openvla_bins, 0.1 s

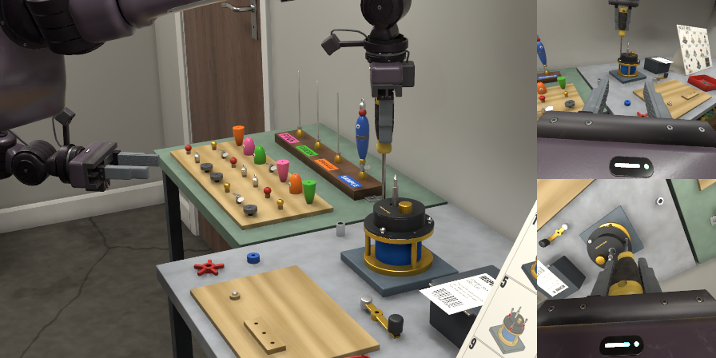R 189 -78 1455, 4 93 36, 8 -36 93, 33. L -209 -22 1540, 98 3 -20, -20 37 -91, 49. Base. Camera 693, -4 -93 -36

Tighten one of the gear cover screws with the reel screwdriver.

128 128 128 128 128 128 0 128 128 128 128 128 128 114 128 128 128
